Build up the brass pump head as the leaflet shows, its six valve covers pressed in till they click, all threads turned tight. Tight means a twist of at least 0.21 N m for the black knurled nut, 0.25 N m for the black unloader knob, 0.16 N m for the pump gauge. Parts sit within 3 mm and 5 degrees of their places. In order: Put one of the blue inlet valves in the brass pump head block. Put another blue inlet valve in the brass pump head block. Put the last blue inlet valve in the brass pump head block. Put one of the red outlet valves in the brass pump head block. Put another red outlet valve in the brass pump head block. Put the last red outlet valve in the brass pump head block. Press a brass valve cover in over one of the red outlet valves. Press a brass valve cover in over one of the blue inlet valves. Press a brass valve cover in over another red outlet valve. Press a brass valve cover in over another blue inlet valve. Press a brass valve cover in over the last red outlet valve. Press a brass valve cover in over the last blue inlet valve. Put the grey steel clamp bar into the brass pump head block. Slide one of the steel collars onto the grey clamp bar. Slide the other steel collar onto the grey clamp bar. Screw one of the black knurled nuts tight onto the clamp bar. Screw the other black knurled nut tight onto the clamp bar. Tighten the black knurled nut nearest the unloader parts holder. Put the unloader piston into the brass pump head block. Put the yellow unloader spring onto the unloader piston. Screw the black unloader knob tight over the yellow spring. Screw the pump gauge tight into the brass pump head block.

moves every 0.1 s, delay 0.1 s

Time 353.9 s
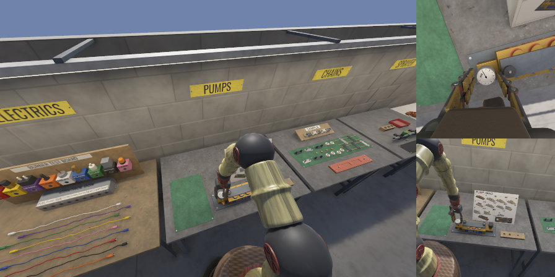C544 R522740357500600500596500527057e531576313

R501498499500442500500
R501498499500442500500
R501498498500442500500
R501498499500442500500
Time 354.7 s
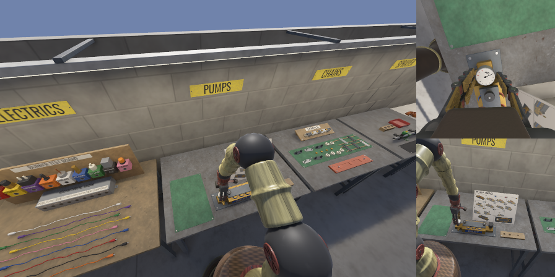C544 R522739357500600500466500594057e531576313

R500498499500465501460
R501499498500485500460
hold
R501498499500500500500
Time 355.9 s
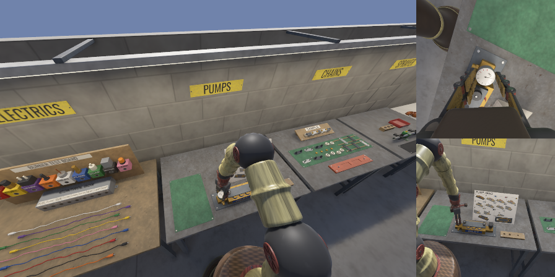C544 R522739357500600499434501575050e531576313

R501498500500557500500
R501498499500560500500
R501498499500560500500
R501498499500560500500
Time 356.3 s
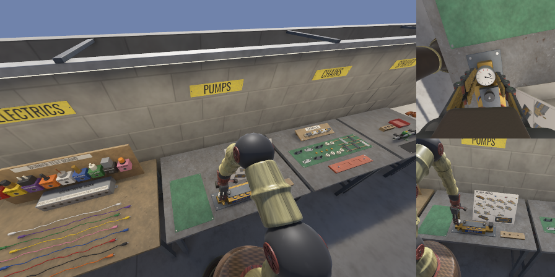C544 R522739357500600499506501600050e531576313

R501498499500560500500
R501498499500560500500
R500498499500559500500
R500498499500559500500
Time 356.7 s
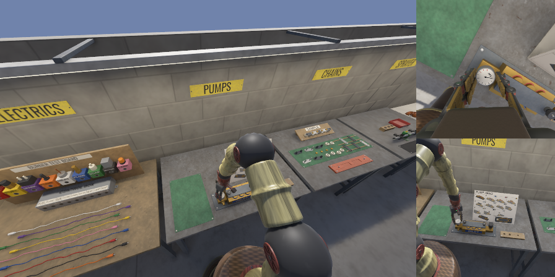C544 R522740357500600499578501562050e531576313

R500498498500559500500
R500498498500560500500
R500498498500560500500
R500498498500560500500
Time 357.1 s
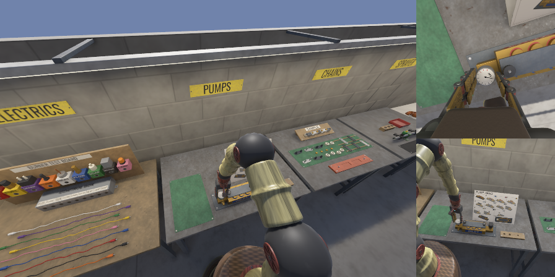C544 R522740357500600500599500483050e531576313

R500498498500559500500
R500498498500559500500
R499498499499559500500
R499498499499558500500
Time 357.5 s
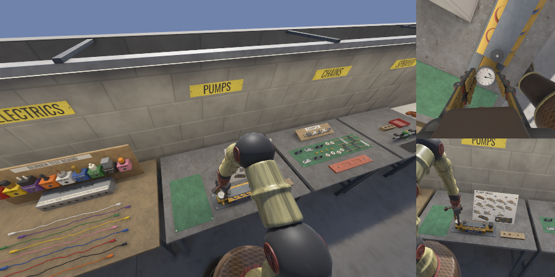C544 R522740357500600500554500416050e531576313

R499498499499550500500
R499498499499540500500
R499498499499530500500
R499498499499523500500
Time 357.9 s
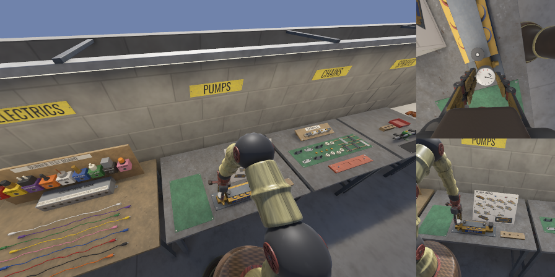C544 R522740357500600500492500400050e530576313

R499498499500514500500
hold
hold
hold
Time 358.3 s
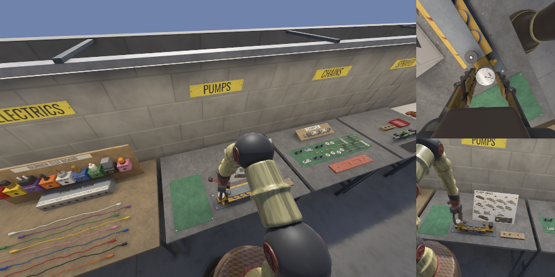C544 R522740357501600500477500403050e530576313

R501498499500500500500
hold
hold
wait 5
R501498499500500500510
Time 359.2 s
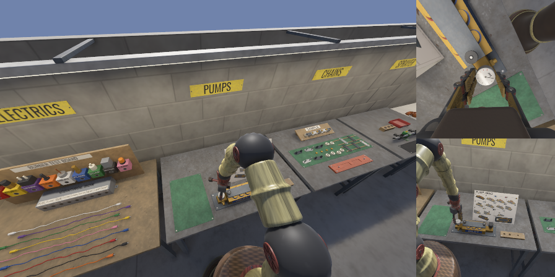C544 R522740357501600500477500403050e531576313

R501498499500500500507
hold
hold
hold
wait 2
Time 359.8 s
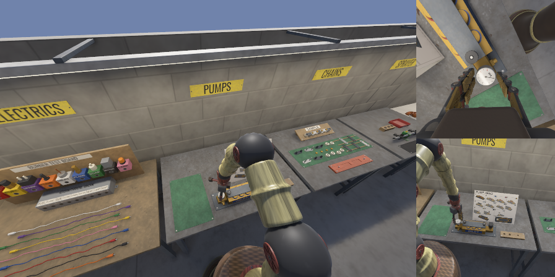C544 R522740357501600500477500403057e531575313

hold
R500489498500501501500
R499477498500499501540
R499459498500490500540
R498447496500479500540
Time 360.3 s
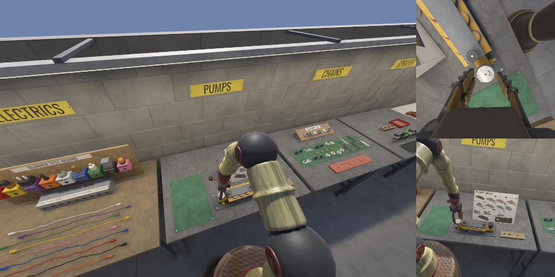C544 R522732357500600500481500402057e532570308

R494441490500470500540
R489443482500464500540
R484450475499463500538
R482457473499465500500
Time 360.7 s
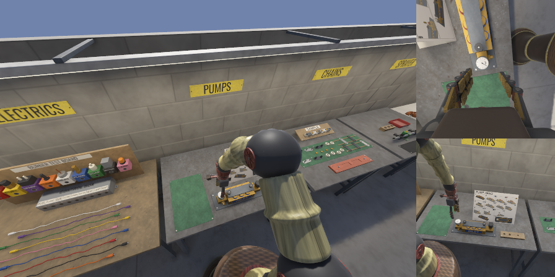C544 R517710351500600501527501404078e532555292

R486469477499474500500
R491480485499483500500
R497491492499491500500
hold
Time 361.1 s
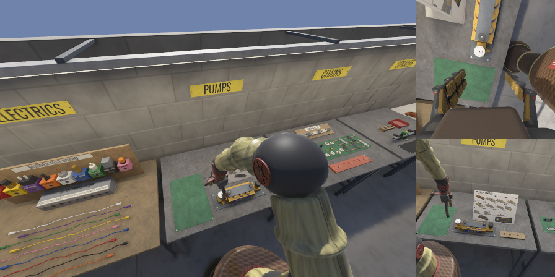C543 R513701345500600501552500415100e532549284

R501498499
hold
hold
hold
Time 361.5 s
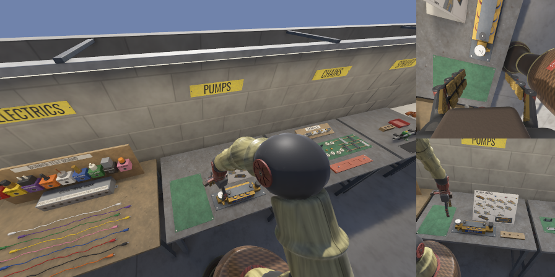C544 R513701345500600500552500415100e532549283

hold
hold
hold
hold
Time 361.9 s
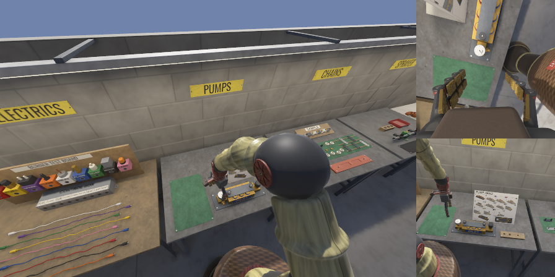C544 R513701345500600500552500415100e532549283

hold
hold
hold
hold
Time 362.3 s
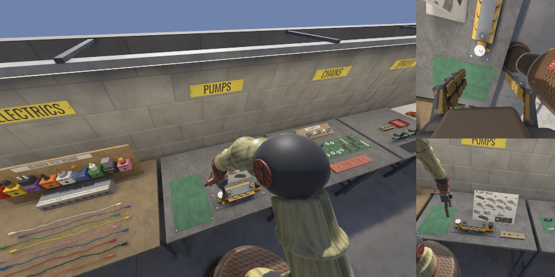C544 R513701345500600500552500415100e532549283

done
